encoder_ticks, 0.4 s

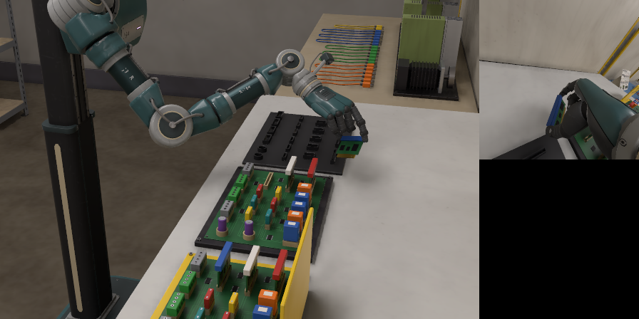R joints 39 7 -38 86 -22 -83 78, 690 -58 98, 42 2 -91, 71 -63 32, 48, tips 15 4 124, 15 89 125, 7 45 63, -10 43 56, -22 42 51. Torso joints 770. Base. Camera 792 -1431 697, -24 87 -44, 96 26 0
2487,2125,1619,3022,1800,1106,2932,48,15,4,124,15,89,125,7,45,63,-10,43,56,-22,42,51,770,0,0,2048

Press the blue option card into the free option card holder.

2444,2095,1603,3041,1697,1079,3147,33,15,19,125,16,75,125,7,45,63,-10,44,56,-21,42,51,770,0,0,2048
